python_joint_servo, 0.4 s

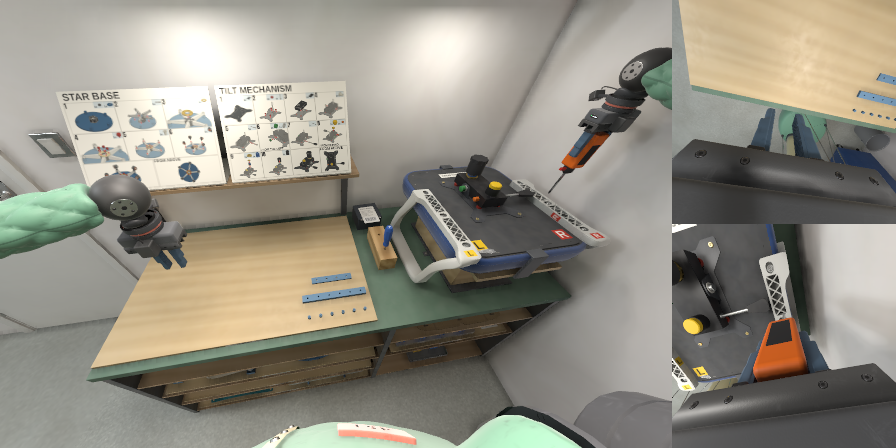R joints 117 78 -110 77 93 -95 -5, 712 -825 1222, 3 -2 -100, 6 -100 2, 42. L joints 85 78 -90 134 85 -87 60, 533 368 1062, 0 0 -100, 6 -100 0, 26. Torso joints 766. Base. Head -6 43. Camera 141 -11 1531, 72 -7 -69, -10 -100 0
right.servo_j([2.037, 1.364, -1.920, 1.342, 1.618, -1.664, -0.095])
right.gripper.move(0.042)
left.servo_j([1.480, 1.362, -1.576, 2.341, 1.486, -1.514, 1.045])
left.gripper.move(0.026)
torso.move(0.766)
base.move(0.000, 0.000, 0.000)
head.move(-0.100, 0.749)

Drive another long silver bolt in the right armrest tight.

right.servo_j([2.036, 1.407, -1.906, 1.401, 1.605, -1.682, -0.077])
right.gripper.move(0.032)
left.servo_j([1.478, 1.359, -1.578, 2.336, 1.485, -1.512, 1.042])
